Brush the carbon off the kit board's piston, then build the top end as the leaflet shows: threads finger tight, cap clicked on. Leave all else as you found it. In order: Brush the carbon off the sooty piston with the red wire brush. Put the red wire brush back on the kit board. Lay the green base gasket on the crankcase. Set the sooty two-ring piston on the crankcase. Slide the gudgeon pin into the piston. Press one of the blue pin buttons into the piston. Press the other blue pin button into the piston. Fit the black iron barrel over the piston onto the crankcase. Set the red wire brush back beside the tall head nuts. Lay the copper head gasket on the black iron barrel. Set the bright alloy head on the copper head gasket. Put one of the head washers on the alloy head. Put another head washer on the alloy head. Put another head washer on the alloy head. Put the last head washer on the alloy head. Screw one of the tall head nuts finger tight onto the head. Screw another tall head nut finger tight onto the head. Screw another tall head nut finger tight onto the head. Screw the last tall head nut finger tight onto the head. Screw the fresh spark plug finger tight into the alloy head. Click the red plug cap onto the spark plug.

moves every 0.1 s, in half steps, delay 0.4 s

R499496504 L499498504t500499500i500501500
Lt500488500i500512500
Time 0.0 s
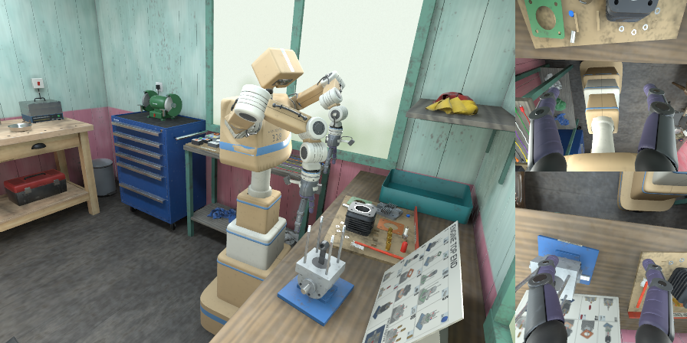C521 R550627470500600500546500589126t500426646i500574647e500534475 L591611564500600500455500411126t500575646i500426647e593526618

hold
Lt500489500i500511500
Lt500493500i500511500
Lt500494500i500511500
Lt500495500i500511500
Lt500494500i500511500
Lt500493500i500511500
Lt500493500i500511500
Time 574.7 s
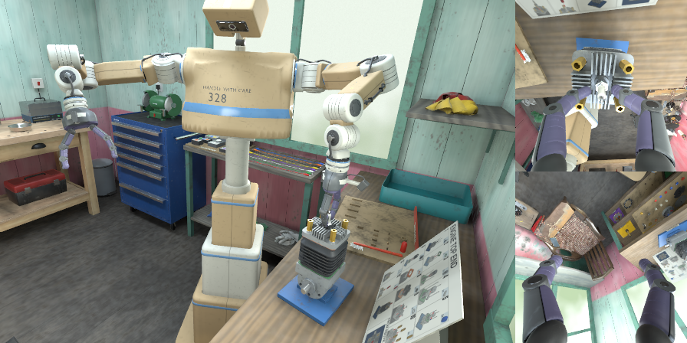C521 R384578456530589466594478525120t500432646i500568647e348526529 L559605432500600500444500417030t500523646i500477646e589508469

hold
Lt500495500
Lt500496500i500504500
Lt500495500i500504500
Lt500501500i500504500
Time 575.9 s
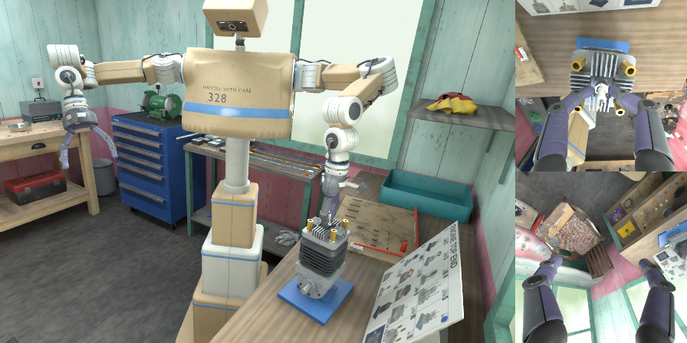C521 R384578456530589466594478525120t500432646i500568647e348526529 L559606432500600500447500415018t500518646i500483646e589509469

L503500503500606500500t500483492i500524489
L503500503500606500500t500487495i500518493e496496499
L503500503500606500500t500492497i500511496
L501504503500602500500e497508497
L501506503500564500500
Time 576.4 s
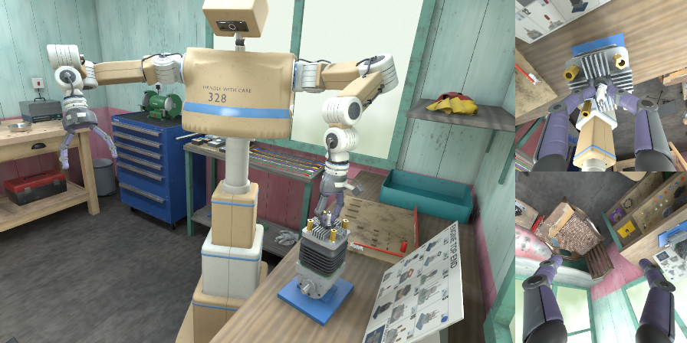C521 R384578456530589466594478525120t500432646i500568647e348526529 L559606432500600500416500446015t500516645i500484645e588508469

Lt500494498i500511496
hold
Lt500493498i500514495
L503506503t500494498i500511496
Lt500498499i500504499
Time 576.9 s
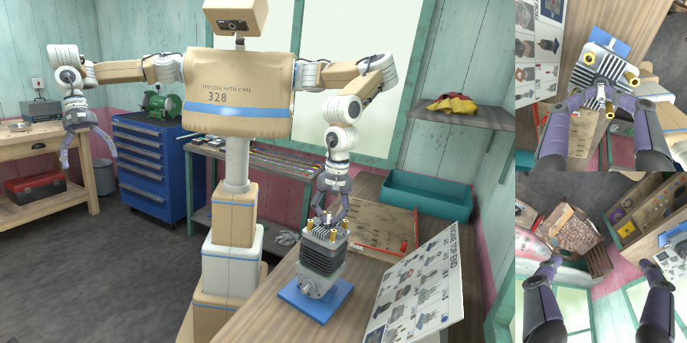C521 R384578456530589466594478525120t500432646i500568647e348525529 L559605432500600500402500520006t500511643i500488644e588507469

Lt500501500i500499500
Lt500503500i500497500
Lt500504500i500495500
hold
Li500495502
L503502503500500500500i500495502
L503496503t500501500i500496502
L503476503i500499500
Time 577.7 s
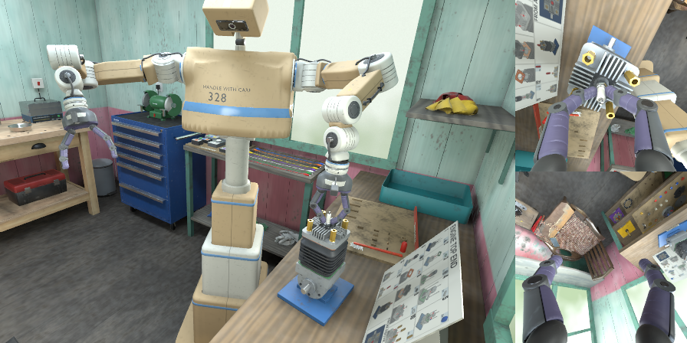C521 R384578456530589466594478525120t500432646i500568647e348526529 L559606432500600500402500521010t500514643i500487643e588507469

L503450503t500503501i500498501
L508428503t500505502i500497501
L518420502500496500500t500506502i500496502
L555444507500486500500i500496501
L592480509500478500500t500503501
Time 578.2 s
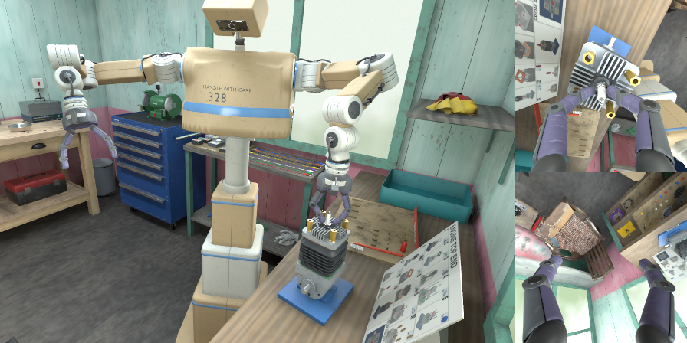C521 R384578456530589466594478525120t500432646i500568647e348525529 L559604432500600500402500521018t500517644i500482645e588506469

L610496513502474501500
L612502518500474500500
L608512525500474500500
L598522528501474498500
L594536533501476498500
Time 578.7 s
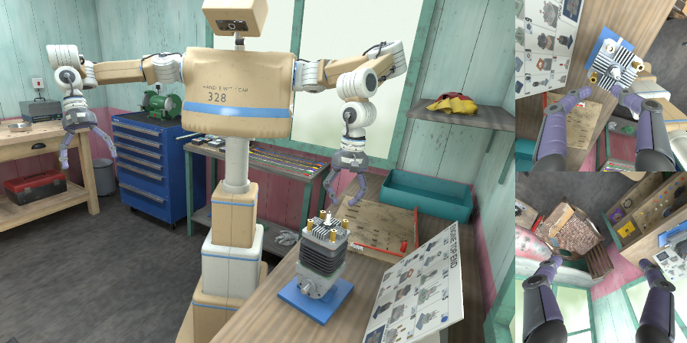C521 R384578456530589466594478525120t500432646i500568647e348525529 L570590433500600499401500512028t500523646i500478646e597499476

L585548536501478498500i500499500
L582554544500478500500
L581556547498478499500e533542539
L580556549498478499500e530546540
L578552551498478499500
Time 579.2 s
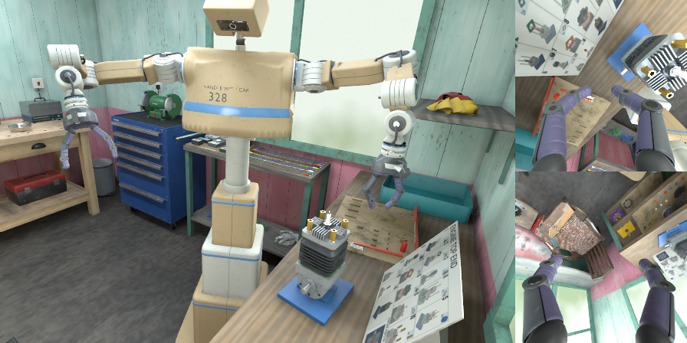C521 R384578456530589466594478525120t500432646i500568647e348525529 L598595439500600500401500488030t500524646i500477646e611504487

L576554556500478500500
L571554559501478498500
L567554562499478497500
L562556564498480499500
L557560567500480500500
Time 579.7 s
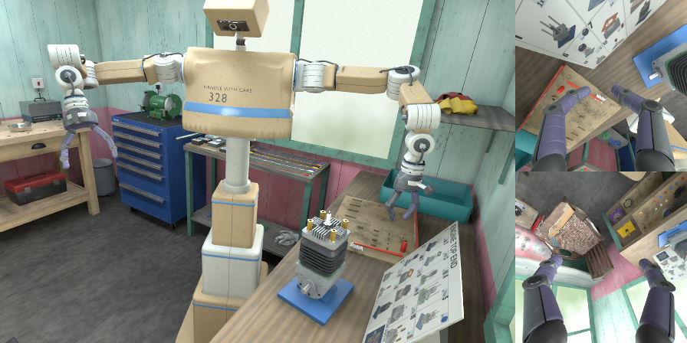C521 R384578456530589466594478525120t500432646i500568647e348526529 L618610450499600500405500469031t500524646i500476646e621515499

L555564568500480500500e503532520
L549564566498480499500
L546568567498480499500
L536564561498484499500
L530560559498486499500
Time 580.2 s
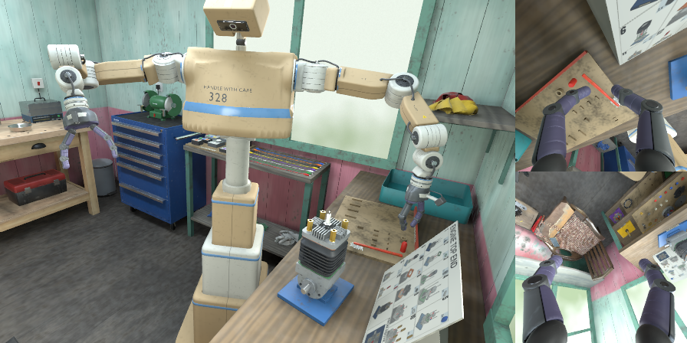C521 R384578456530589466594478525120t500432646i500568647e348526529 L639628468500600501414500448031t500524646i500476646e624521507

L522546546498488499500
L516532533500492500500
L507516517
hold
hold
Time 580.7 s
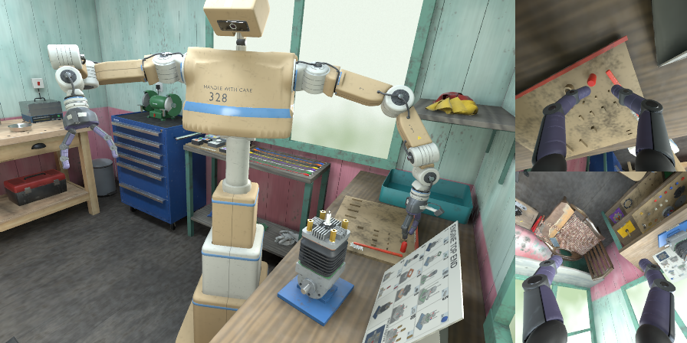C521 R384578456530589466594478525120t500432646i500568647e348526529 L651646485500600500424500435031t500524646i500476646e624531509

hold
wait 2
L497496501
L496496499
hold
hold
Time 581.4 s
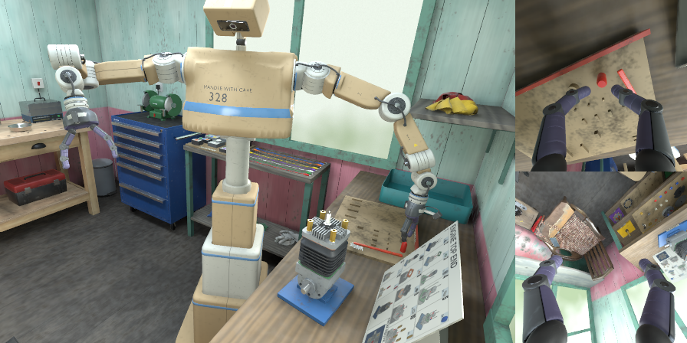C521 R384578456530589466594478525120t500432646i500568647e348526529 L653651489499600500426500432031t500524646i500476646e623536509

hold
L499512504498498499500
L499526504
L499530504
L499528504
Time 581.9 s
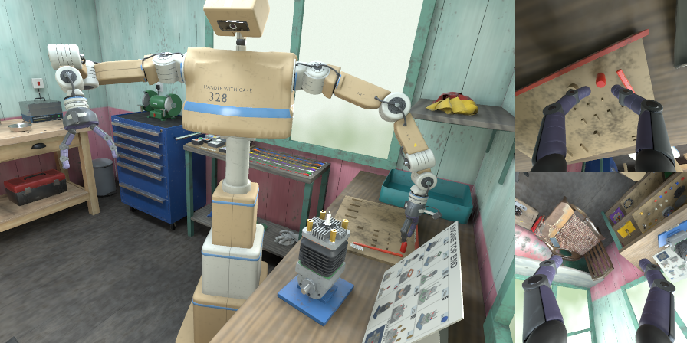C521 R384578456530589466594478525120t500432646i500568647e348526529 L653650488500600501426500432031t500524646i500476646e623535509

L499524504
L499518504
hold
L499500502
hold
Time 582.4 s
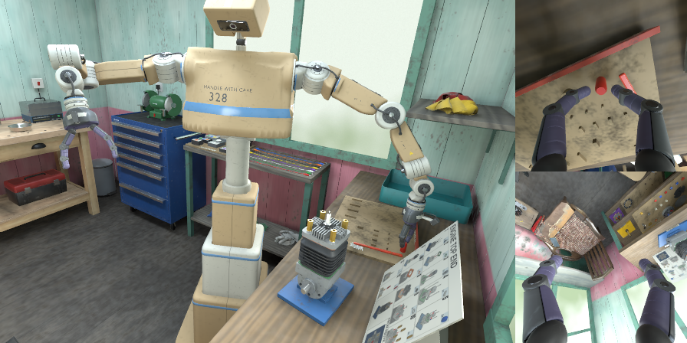C521 R384578456530589466594478525120t500432646i500568647e348526529 L653658489500600500427500432031t500524646i500476646e620542508

hold
Lt500495500i500504500
hold
Lt500495500i500504500
Lt500495500i500504500
Lt500495500i500504500
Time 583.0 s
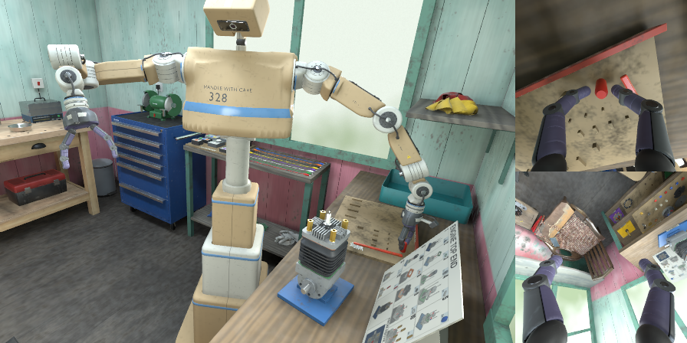C521 R384578456530589466594478525120t500432646i500568647e348526529 L653660489500600500427500432031t500524646i500476646e618546508

Lt500495500i500504500
Lt500495500i500504500
Lt500497499i500503499
Lt500491496i500512495
Lt500486493i500521491
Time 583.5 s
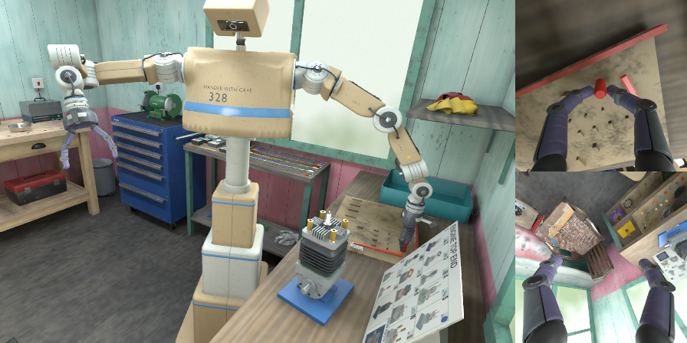C521 R384578456530589466594478525120t500432646i500568647e348526529 L653660489500600500427500432018t500516646i500482646e618546508

L499496502t500484492i500523489
L499488502501500498500t500484493i500523490
L499482502
L499476502
L499476502
L499484504
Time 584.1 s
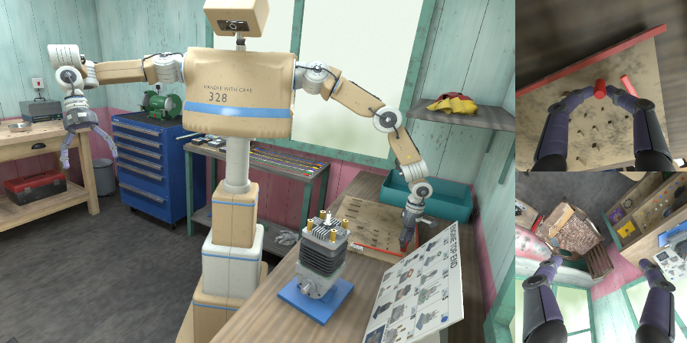C521 R384578456530589466594478525120t500432646i500568647e348526529 L653660489500600500427500432013t500513646i500484646e618546508

hold
hold
hold
L492476497500502500500
L482454491500506500500
